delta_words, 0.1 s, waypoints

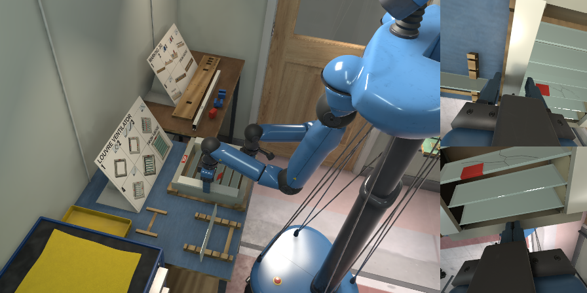R 196 1217 1093, 0 100 0, 24 -1 97, 6. L 28 1213 1000, 0 100 -1, 24 0 97, 54. Base. Camera 1292, 4 70 71, 100 -6 0

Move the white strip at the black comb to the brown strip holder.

R down 4 tipaway 0 open 2 L left 1 down 1 ccw 1 close 40 B500501500
